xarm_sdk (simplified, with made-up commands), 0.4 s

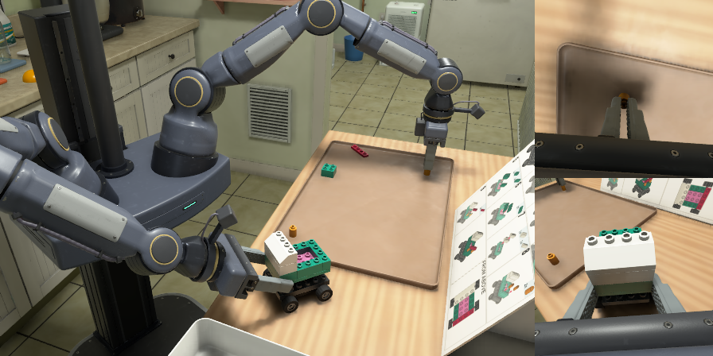R 513 -12 57, 34 80 -49, 92 -39 0, 63. L 503 555 35, 0 0 -100, 48 -88 0, 8. Base. Camera 936 -464 609, -60 62 -51, 72 69 -1
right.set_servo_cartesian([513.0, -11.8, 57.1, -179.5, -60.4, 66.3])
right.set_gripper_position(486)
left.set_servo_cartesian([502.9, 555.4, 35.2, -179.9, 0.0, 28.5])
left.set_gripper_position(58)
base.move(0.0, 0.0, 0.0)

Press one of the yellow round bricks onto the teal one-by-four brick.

right.set_servo_cartesian([512.4, -11.9, 54.7, -179.7, -60.1, 66.5])
right.set_gripper_position(409)
left.set_servo_cartesian([504.1, 524.5, 71.4, -179.8, -0.1, 28.5])
left.set_gripper_position(0)
